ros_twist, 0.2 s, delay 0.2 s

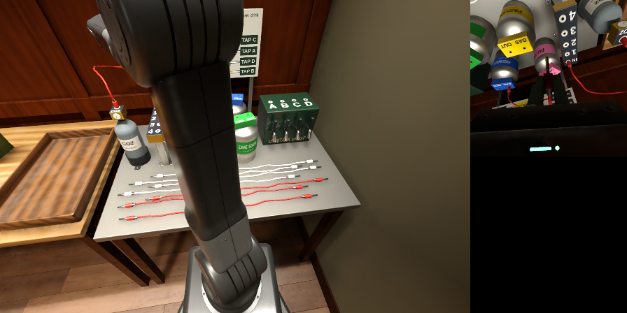R 563 205 400, 48 5 -88, 8 99 11, 15. Base. Head -2 45. Camera -88 -3 697, 71 -3 -71, -4 -100 0

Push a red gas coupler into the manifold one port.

twist: {linear: {x: 0.175, y: 0.064, z: -0.148}, angular: {x: -0.17, y: -0.61, z: 0.14}}
gripper: {position: 0.000}
cmd_vel: {linear: {x: 0.000, y: 0.000}, angular: {z: 0.00}}
head: {pan: 0.00, tilt: 0.00}
